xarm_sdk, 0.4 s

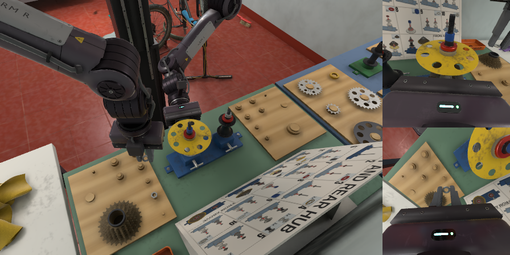R 434 -176 145, 0 0 -100, 52 85 0, 19. L 422 -39 99, 94 -25 -21, -26 -97 0, 24. Base. Camera 746 -216 653, -53 30 -80, 49 87 0
right.set_servo_cartesian([433.8, -175.5, 145.2, 179.9, 0.1, 148.3])
right.set_gripper_position(143)
left.set_servo_cartesian([422.5, -38.6, 98.8, 179.7, -77.9, -14.7])
left.set_gripper_position(182)
base.move(0.0, 0.0, 0.0)

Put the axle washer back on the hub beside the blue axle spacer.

right.set_servo_cartesian([430.2, -122.0, 212.7, 180.1, -0.1, 165.0])
right.set_gripper_position(0)
left.set_servo_cartesian([422.1, -38.3, 99.1, 179.5, -77.9, -14.4])
left.set_gripper_position(2)
base.move(-0.2, 0.2, 0.0)
